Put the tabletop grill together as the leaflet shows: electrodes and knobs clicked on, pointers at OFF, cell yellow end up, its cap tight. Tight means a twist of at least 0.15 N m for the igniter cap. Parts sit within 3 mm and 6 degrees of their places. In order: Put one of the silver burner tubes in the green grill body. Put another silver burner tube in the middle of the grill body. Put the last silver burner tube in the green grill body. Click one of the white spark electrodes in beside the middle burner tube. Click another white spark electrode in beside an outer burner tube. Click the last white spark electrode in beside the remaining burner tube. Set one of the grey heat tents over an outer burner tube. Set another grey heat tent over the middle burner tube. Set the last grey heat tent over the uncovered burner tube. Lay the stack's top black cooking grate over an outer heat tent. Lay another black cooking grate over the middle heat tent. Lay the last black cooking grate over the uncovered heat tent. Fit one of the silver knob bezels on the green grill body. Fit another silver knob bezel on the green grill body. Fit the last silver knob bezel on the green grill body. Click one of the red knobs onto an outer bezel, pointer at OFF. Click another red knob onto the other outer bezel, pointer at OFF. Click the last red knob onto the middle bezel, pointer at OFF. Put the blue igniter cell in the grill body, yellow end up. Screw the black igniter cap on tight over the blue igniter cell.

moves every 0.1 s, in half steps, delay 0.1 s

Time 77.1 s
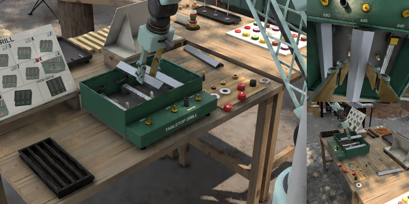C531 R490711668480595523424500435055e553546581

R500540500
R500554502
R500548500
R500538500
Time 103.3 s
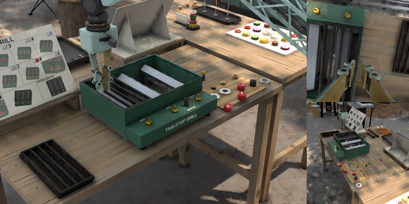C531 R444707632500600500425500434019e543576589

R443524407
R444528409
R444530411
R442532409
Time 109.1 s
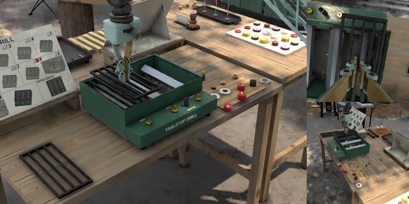C531 R471705658499600500424499435007e560564604

R562504581
R554510573
R537518550
R521520528502500500500
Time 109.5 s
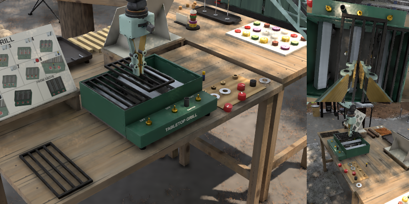C531 R482708673499600499424499435007e566565613

R509514510
hold
hold
hold
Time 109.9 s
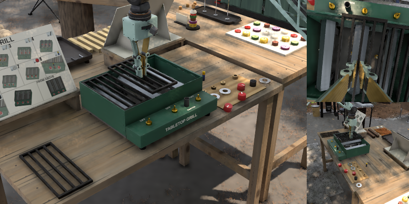C531 R484710675499600500424500435007e566565614

R500506502
R503518503
R501524504500498498500
R500516500
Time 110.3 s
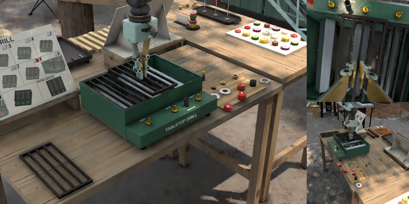C531 R484714675500600500424500435007e565567614

R497512497500500500500
R497512495
hold
R500498500
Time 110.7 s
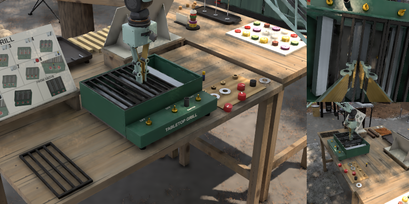C531 R483717675500600500425500434008e563569615

hold
hold
R502504500500500500515
R502504500500500500511
hold
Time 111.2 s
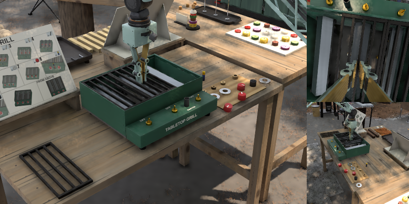C531 R483717675500600500425500434017e563569615

R500500500
R500488498
R498468499
R493448489
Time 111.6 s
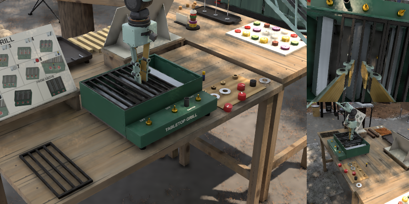C531 R483714675500600500425500434019e564568615

R484442477
R469448458
R454462441
R442478426
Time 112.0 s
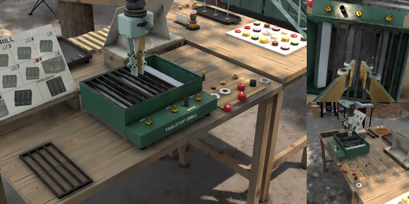C531 R477703666499600500425500434019e564563608

R435492415
R432500410
R431508408
R432512410498502500500
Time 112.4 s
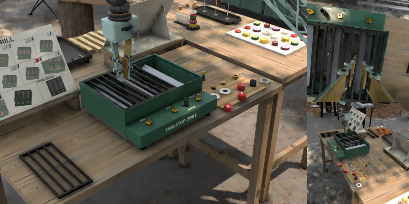C531 R463703648500600501425501434019e555565598

R434516411
R432520412
R432522410
R432524410
